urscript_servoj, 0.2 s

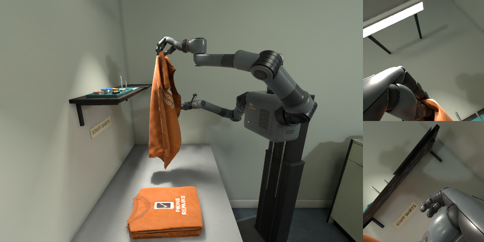R joints -25 47 34 127 77 -26 73, 517 -446 447, 69 72 -4, 72 -69 0, 62, tips 17 8 124, 27 86 124, 6 86 125, -16 86 121. L joints 130 34 -91 75 46 -38 94, 647 -205 807, 68 -46 -58, -57 16 -80, 0, tips 16 -38 124, 24 -52 125, 6 -53 126, -13 -47 121. Torso joints 761. Base. Camera 808 785 722, -26 -92 -29, -96 27 -2
servoj([-0.4412, 0.8139, 0.5927, 2.2222, 1.3466, -0.4576, 1.2720]) # right
rq_move(90) # right
set_thumb([0.017, 0.008, 0.124]) # right
set_index([0.027, 0.086, 0.124]) # right
set_middle([0.006, 0.086, 0.125]) # right
set_ring([-0.016, 0.086, 0.121]) # right
servoj([2.2761, 0.5888, -1.5834, 1.3018, 0.8096, -0.6661, 1.6378]) # left
rq_move(255) # left
set_thumb([0.016, -0.038, 0.124]) # left
set_index([0.024, -0.052, 0.125]) # left
set_middle([0.006, -0.053, 0.126]) # left
set_ring([-0.013, -0.047, 0.121]) # left
set_torso([0.761])
set_base([0.000, 0.000, 0.0000])

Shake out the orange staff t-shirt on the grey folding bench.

servoj([-0.4383, 0.8073, 0.5687, 2.2314, 1.3682, -0.4464, 1.2443]) # right
rq_move(89) # right
set_index([0.027, 0.087, 0.124]) # right
set_ring([-0.017, 0.086, 0.122]) # right
servoj([2.2983, 0.5785, -1.5975, 1.2911, 0.8850, -0.7380, 1.6102]) # left
set_thumb([0.021, -0.069, 0.110]) # left
set_index([0.023, -0.033, 0.117]) # left
set_middle([0.006, -0.043, 0.121]) # left
set_ring([-0.012, -0.047, 0.121]) # left
set_base([0.000, 0.000, -0.0002])
